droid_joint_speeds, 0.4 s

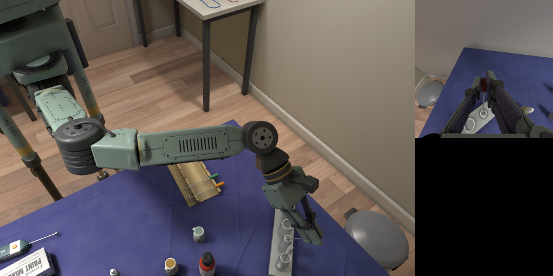R joints 18 104 -95 69 -120 65 65, 1012 162 188, 76 -7 -65, -9 -100 1, 10. Torso joints 585. Base. Camera 1027 -198 802, -45 50 -74, 74 68 0

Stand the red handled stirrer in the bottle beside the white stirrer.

[0.18, 0.03, -0.12, 0.52, -0.56, -0.04, 0.62, 1.00, 0.000, 0.000, 0.000, 0.000]
